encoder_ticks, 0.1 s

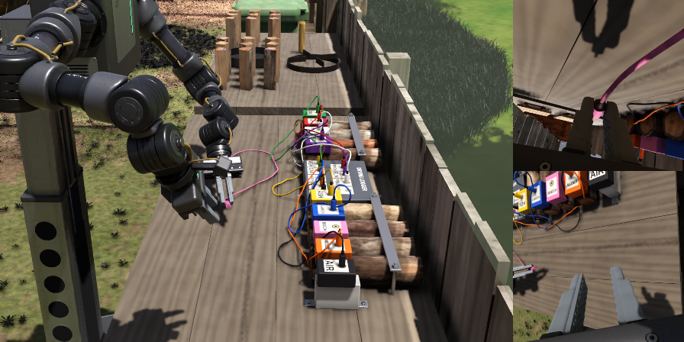R joints 64 91 -68 81 -67 34 -98, 414 -612 1144, 35 50 -79, 17 -87 -47, 27. L joints 36 13 -79 94 -25 -29 46, 401 -137 921, 19 -76 -63, 96 26 -2, 12. Torso joints 918. Base. Camera 537 -1652 1701, -3 91 -42, 100 4 0
2771,3081,1271,2968,1283,2440,929,27,2455,2195,1147,3113,1762,1717,2568,12,918,0,0,2048

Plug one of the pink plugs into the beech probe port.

2770,3081,1270,2967,1283,2441,928,27,2462,2110,1143,3037,1764,1741,2542,0,918,0,0,2048
